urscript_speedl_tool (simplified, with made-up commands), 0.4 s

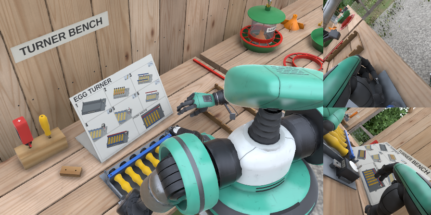R 120 1058 1057, -66 74 9, -72 -61 -33, 69, tips 15 5 124, 24 89 126, 6 88 125, -10 41 66, -21 39 60. L 204 1121 868, 3 100 4, -81 5 -58, 6, tips 17 -31 106, 18 -60 107, 6 -43 68, -10 -41 61, -21 -40 56. Base. Camera 1123, 1 70 72, 100 -1 0

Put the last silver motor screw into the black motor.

right: speedl(in_tool([0.000, 0.000, 0.000, 0.00, 0.00, 0.00]), a=5)
right: rq_move(72)
right: set_thumb([0.000, 0.000, 0.000])
right: set_index([0.000, 0.000, 0.000])
right: set_middle([0.000, 0.000, 0.000])
right: set_ring([0.000, 0.000, 0.000])
right: set_little([0.000, 0.000, 0.000])
left: speedl(in_tool([0.004, 0.004, -0.001, -0.01, -0.02, -0.68]), a=5)
left: rq_move(243)
left: set_thumb([0.000, 0.000, 0.000])
left: set_index([0.000, 0.000, 0.000])
left: set_middle([0.000, 0.000, 0.000])
left: set_ring([0.000, 0.000, 0.000])
left: set_little([0.000, 0.000, 0.000])
set_base([0.000, 0.000, 0.000])
